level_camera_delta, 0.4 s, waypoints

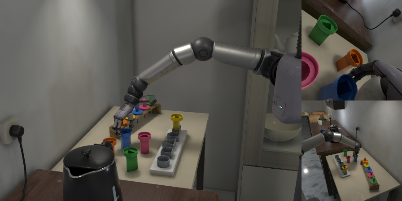R -116 578 1218, 0 100 0, -72 0 -70, 47, tips 13 8 104, 20 68 106, 5 67 106, -8 34 54. Base. Camera 658, -1 34 94, 100 2 0

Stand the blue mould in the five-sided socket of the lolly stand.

R510437501500468500485t501516498i499491498m500492498r500500497 B500500500
